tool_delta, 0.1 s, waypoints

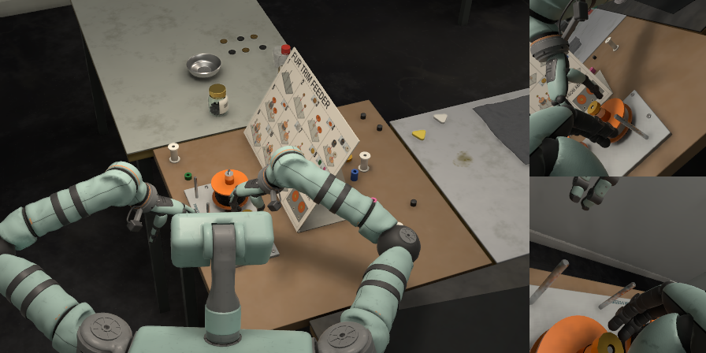R -39 1338 1309, -1 100 0, -90 -1 43, 40, tips 16 13 104, 18 66 105, 4 66 105. L -200 1296 1209, 0 100 0, -91 0 -41, 81, tips 13 11 103, 18 -89 104, 4 -89 106. Base. Camera 1428, 0 68 73, 100 0 0

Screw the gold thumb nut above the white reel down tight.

R501499500500500499501t497500500i500499500m500498500 L500500500500499499500t500500500i500501500m500500500 B500500500
